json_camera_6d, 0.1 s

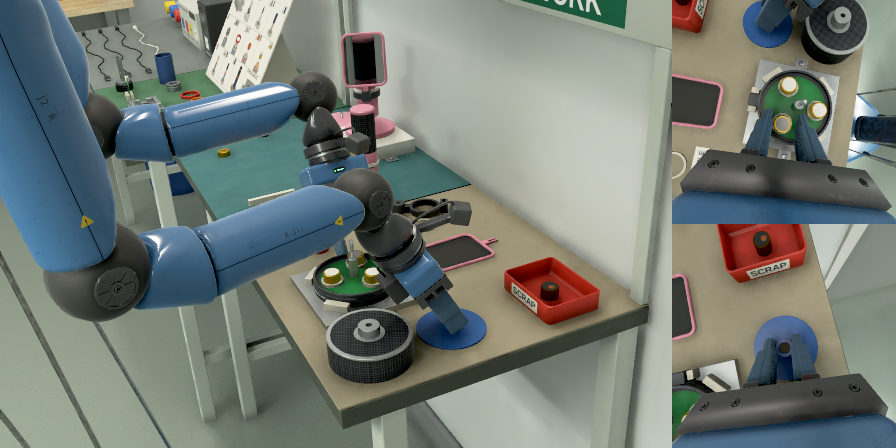R 150 120 1033, 54 67 52, 31 41 -86, 24. L 27 28 1148, 28 96 -1, -91 26 -32, 33. Base. Camera 616, -8 -88 -46
{"right": {"position": [0.150, 0.120, 1.033], "rotation": [0.783, -0.622, -0.016, 0.310, 0.412, -0.857], "gripper": 0.024}, "left": {"position": [0.027, 0.028, 1.148], "rotation": [0.301, -0.093, -0.949, -0.913, 0.260, -0.316], "gripper": 0.033}, "base": [0.000, 0.000, 0.000]}

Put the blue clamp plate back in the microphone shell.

{"right": {"position": [0.150, 0.120, 1.033], "rotation": [0.783, -0.621, -0.017, 0.310, 0.414, -0.856], "gripper": 0.001}, "left": {"position": [0.021, 0.004, 1.144], "rotation": [0.337, -0.089, -0.937, -0.899, 0.266, -0.348], "gripper": 0.033}, "base": [0.000, 0.000, 0.000]}
